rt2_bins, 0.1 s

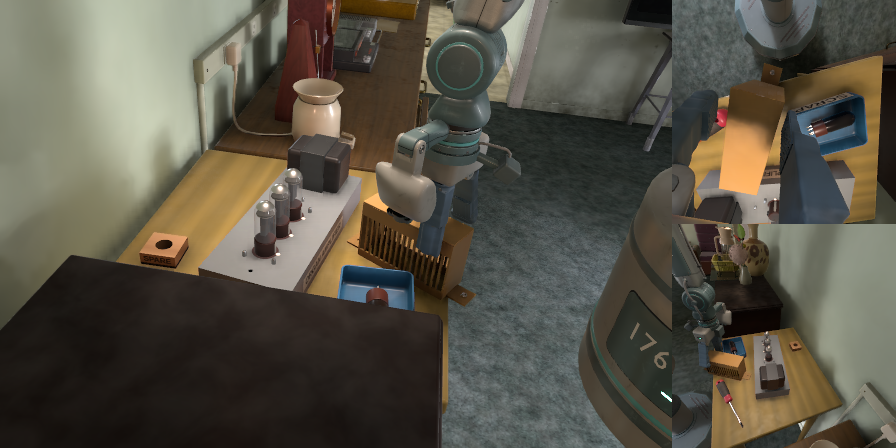R 293 -268 89, 0 1 -100, 90 44 0, 75. Base. Camera 672 227 519, -36 -75 -56, -92 39 7

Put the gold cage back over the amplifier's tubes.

0 127 127 121 128 128 128 42 128 128 128
